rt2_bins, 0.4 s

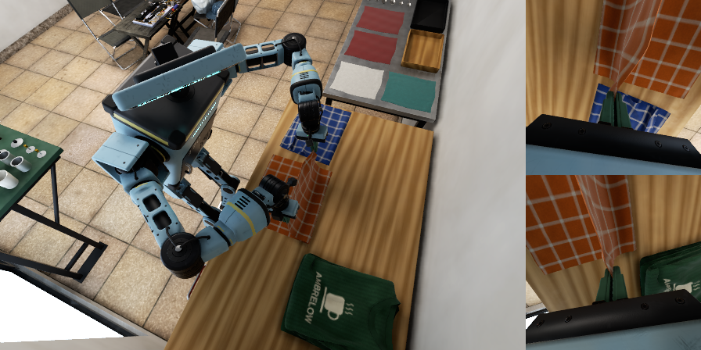R 520 -156 945, 21 0 -98, 98 1 21, 2. L 524 175 949, 21 0 -98, -98 -1 -21, 2. Base. Camera 619 -490 1852, -24 45 -86, 92 38 -5

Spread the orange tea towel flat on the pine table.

0 92 128 108 129 125 128 255 92 128 108 129 124 128 253 128 128 128
